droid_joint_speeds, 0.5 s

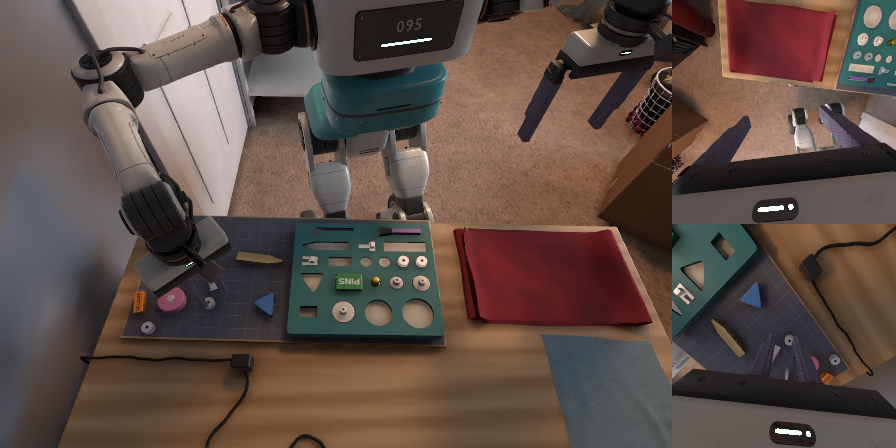R joints 88 71 -88 91 -90 90 -9, 459 -446 58, 0 1 -100, 47 -88 -1, 30. L joints 122 50 -93 110 -62 103 -117, 380 212 249, 0 0 -100, 0 -100 0, 128. Torso joints 232. Camera 786 -287 702, -55 13 -83, 23 97 0

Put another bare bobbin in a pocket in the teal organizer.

[-0.05, 0.05, -0.01, -0.03, -0.01, -0.08, -0.02, 0.76, 0.00, 0.00, 0.00, 0.00, 0.00, 0.00, 0.00, 0.00, 0.000]
